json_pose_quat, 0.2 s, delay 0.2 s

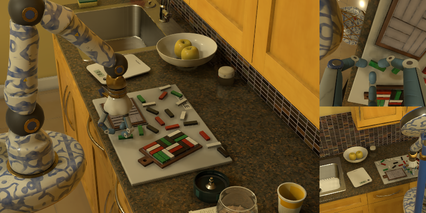R 350 18 32, 0 -1 -100, 99 -16 0, 28, tips 0 -22 133, 19 11 132, -19 11 132. Base. Camera 12 -1372 1056, 27 79 -54, 94 -33 -1
{"arm": {"position": [0.350, 0.018, 0.032], "rotation": [0.003, 0.762, 0.648, -0.003], "gripper": 0.028, "thumb": [0.000, -0.022, 0.133], "index": [0.019, 0.011, 0.132], "middle": [-0.019, 0.011, 0.132]}, "base": [0.000, 0.000, 0.000]}

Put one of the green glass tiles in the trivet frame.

{"arm": {"position": [0.352, 0.014, 0.024], "rotation": [0.003, 0.765, 0.644, -0.003]}}
